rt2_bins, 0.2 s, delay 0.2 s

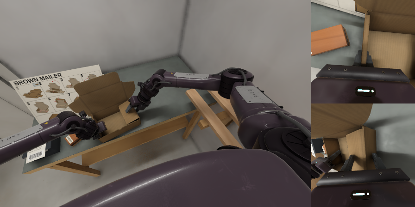R 526 -25 68, 11 56 -82, 13 -83 -55, 57. L 490 189 20, 41 7 -91, 16 -99 -1, 9. Base. Head -20 54. Camera 123 -26 671, 55 -20 -81, -34 -94 0

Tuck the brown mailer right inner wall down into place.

0 128 128 119 91 106 127 164 128 128 128 128 128 128 237 128 128 128 128 128
